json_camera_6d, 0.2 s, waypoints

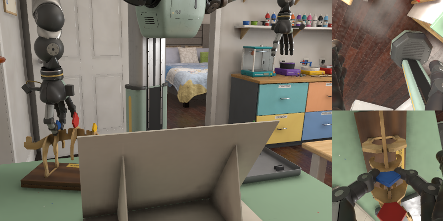R -322 51 878, -1 95 31, 9 -31 95, 19, tips 0 -20 144, 23 77 145, 0 17 146, -23 79 145. L 536 -273 1382, -1 97 25, -69 17 -70, 126, tips 0 76 145, 23 -74 147, 0 -74 147, -23 -74 147. Base. Camera 439, 1 -97 -25
{"right": {"position": [-0.322, 0.051, 0.878], "rotation": [-0.996, -0.038, 0.082, 0.090, -0.310, 0.947], "gripper": 0.019, "thumb": [0.000, -0.020, 0.144], "index": [0.023, 0.077, 0.145], "middle": [0.000, 0.017, 0.146], "ring": [-0.023, 0.079, 0.145]}, "left": {"position": [0.536, -0.273, 1.382], "rotation": [0.725, 0.181, -0.665, -0.689, 0.169, -0.705], "gripper": 0.126, "thumb": [0.000, 0.076, 0.145], "index": [0.023, -0.074, 0.147], "middle": [0.000, -0.074, 0.147], "ring": [-0.023, -0.074, 0.147]}, "base": [0.000, 0.000, 0.000]}

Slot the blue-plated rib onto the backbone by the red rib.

{"right": {"position": [-0.322, 0.051, 0.879], "rotation": [-0.996, -0.037, 0.081, 0.089, -0.305, 0.948], "gripper": 0.004, "thumb": [0.000, -0.016, 0.143], "index": [0.023, 0.078, 0.145], "middle": [0.000, 0.010, 0.144], "ring": [-0.023, 0.079, 0.145]}, "left": {"position": [0.536, -0.273, 1.382], "rotation": [0.725, 0.180, -0.665, -0.689, 0.169, -0.705], "gripper": 0.126, "thumb": [0.000, 0.076, 0.145], "index": [0.023, -0.074, 0.147], "middle": [0.000, -0.074, 0.147], "ring": [-0.023, -0.074, 0.147]}, "base": [0.000, 0.000, 0.000]}
